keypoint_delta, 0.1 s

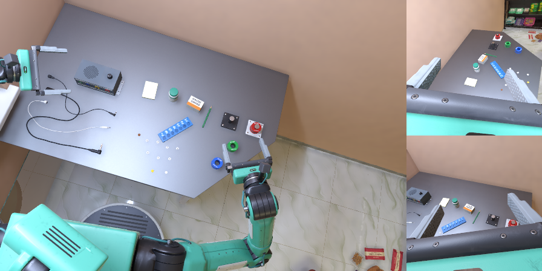R 259 940 253, -12 38 92, 98 -9 17, 110. L -297 911 457, 88 39 25, 10 36 -93, 110. Camera 1413, 13 95 28, 99 -14 0

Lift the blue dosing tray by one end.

R502516518485509482479502507 L511521495499500501494506503
